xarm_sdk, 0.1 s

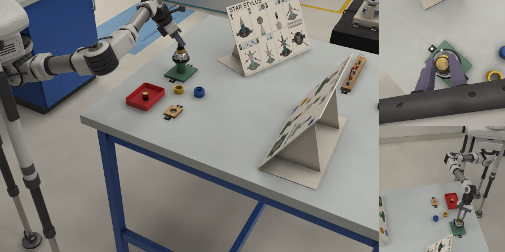R 837 -209 153, 50 -17 -85, -33 -94 -1, 24. Base. Camera -259 -1387 978, 55 56 -62, 72 -70 1
arm.set_servo_cartesian([837.0, -209.4, 152.9, -179.4, -31.8, -19.4])
arm.set_gripper_position(182)
base.move(0.0, 0.0, 0.0)

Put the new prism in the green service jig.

arm.set_servo_cartesian([837.7, -210.1, 146.9, -179.4, -31.7, -19.4])
arm.set_gripper_position(0)
